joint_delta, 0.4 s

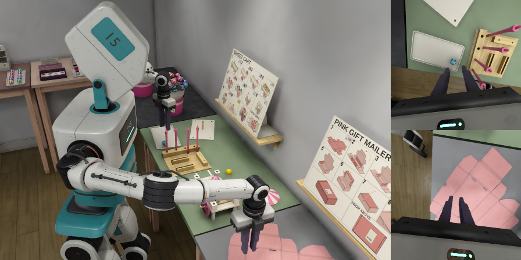R joints 103 27 -121 66 -68 72 -84, 583 -224 108, 0 1 -100, 89 45 0, 20. L joints 93 127 -94 133 88 -90 52, 179 488 129, 0 -1 -100, 73 -69 0, 39. Torso joints 373. Base. Camera 481 -1050 1054, -8 85 -52, 99 10 1

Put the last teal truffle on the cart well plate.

R499500500500499499501500 L486496350469396629545500 T501 B500500500
